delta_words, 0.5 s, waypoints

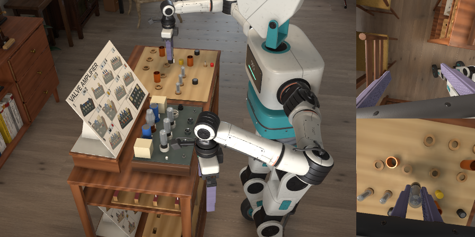R -86 1117 1799, 0 100 1, 18 -1 98, 27. L 45 985 817, 0 100 0, -13 0 99, 128. Base. Camera 1233, -3 65 76, 100 4 0

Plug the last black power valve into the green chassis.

R right 8 up 20 near 194 tipnear 1 close 26 L right 0 B500500500
